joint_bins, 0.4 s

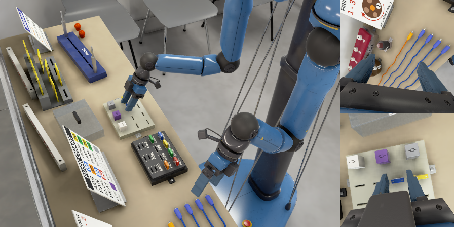R joints 23 -7 105 12 -71 -24, 476 -340 50, 49 0 -87, -1 -100 -1, 42. L joints 8 -1 139 0 -108 102, 459 270 256, 50 7 -87, -81 -33 -49, 94. Torso joints 718. Base. Camera 846 779 1216, -32 -61 -72, -89 45 1

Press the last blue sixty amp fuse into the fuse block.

128 128 123 129 133 127 113 128 128 128 128 128 128 255 128 128 128 128
